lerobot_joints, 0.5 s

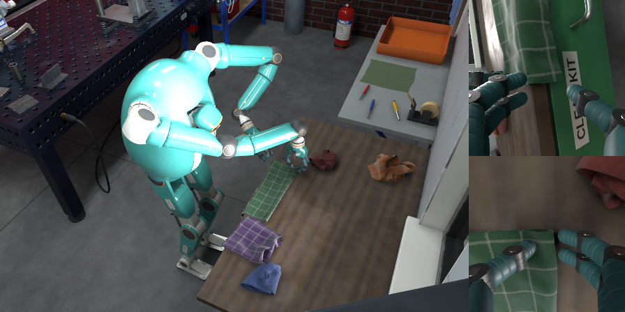R joints 69 -16 -23 39 22 -91 48, 479 144 800, 1 7 -100, 100 -4 1, 23, tips 0 -21 145, 12 20 147, -12 20 146. L joints 66 61 -129 131 -44 -69 125, 327 174 783, 75 -40 -53, -50 20 -85, 42, tips 0 30 146, 12 -29 147, -12 -29 146. Torso joints 485. Base. Camera 805 -1054 2078, -33 63 -70, 90 42 -4
{"right_j1.pos": 69.4, "right_j2.pos": -16.1, "right_j3.pos": -23.5, "right_j4.pos": 39.4, "right_j5.pos": 22.0, "right_j6.pos": -91.1, "right_j7.pos": 48.0, "right_grip.pos": 19, "right_thumb_x.pos": 0.0, "right_thumb_y.pos": -20.6, "right_thumb_z.pos": 145.2, "right_index_x.pos": 11.5, "right_index_y.pos": 19.9, "right_index_z.pos": 146.5, "right_middle_x.pos": -11.5, "right_middle_y.pos": 19.8, "right_middle_z.pos": 146.3, "left_j1.pos": 66.1, "left_j2.pos": 61.0, "left_j3.pos": -128.7, "left_j4.pos": 131.1, "left_j5.pos": -44.0, "left_j6.pos": -68.8, "left_j7.pos": 125.2, "left_grip.pos": 33, "left_thumb_x.pos": 0.0, "left_thumb_y.pos": 30.2, "left_thumb_z.pos": 146.0, "left_index_x.pos": 11.5, "left_index_y.pos": -29.1, "left_index_z.pos": 146.9, "left_middle_x.pos": -11.5, "left_middle_y.pos": -28.7, "left_middle_z.pos": 146.3, "t1.pos": 485.3, "forward.pos": 0.0, "left.pos": 0.0, "turn_left.pos": 0.0}

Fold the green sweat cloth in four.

{"right_j1.pos": 68.9, "right_j2.pos": -16.1, "right_j3.pos": -23.7, "right_j4.pos": 40.0, "right_j5.pos": 21.8, "right_j6.pos": -91.1, "right_j7.pos": 48.1, "right_grip.pos": 16, "right_thumb_x.pos": 0.0, "right_thumb_y.pos": -17.1, "right_thumb_z.pos": 144.2, "right_index_x.pos": 11.5, "right_index_y.pos": 16.9, "right_index_z.pos": 146.0, "right_middle_x.pos": -11.5, "right_middle_y.pos": 17.3, "right_middle_z.pos": 145.9, "left_j1.pos": 66.1, "left_j2.pos": 61.0, "left_j3.pos": -128.7, "left_j4.pos": 131.1, "left_j5.pos": -44.0, "left_j6.pos": -68.9, "left_j7.pos": 125.2, "left_grip.pos": 33, "left_thumb_x.pos": 0.0, "left_thumb_y.pos": 30.3, "left_thumb_z.pos": 146.0, "left_index_x.pos": 11.5, "left_index_y.pos": -29.2, "left_index_z.pos": 146.9, "left_middle_x.pos": -11.5, "left_middle_y.pos": -28.9, "left_middle_z.pos": 146.2, "t1.pos": 485.2, "forward.pos": 0.1, "left.pos": 0.0, "turn_left.pos": 0.0}
